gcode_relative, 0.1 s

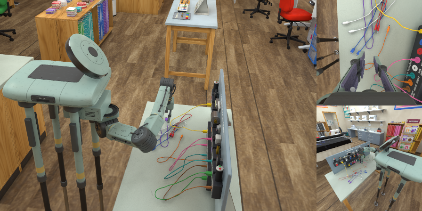R 535 124 203, 0 13 -99, 100 8 1, 24. Base. Camera 672 -1475 1259, -10 85 -52, 99 13 3

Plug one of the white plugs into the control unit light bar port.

G91 G1 X-14.0 Y16.1 Z-4.2 A0.2 B0.0 C10.2 S23.9
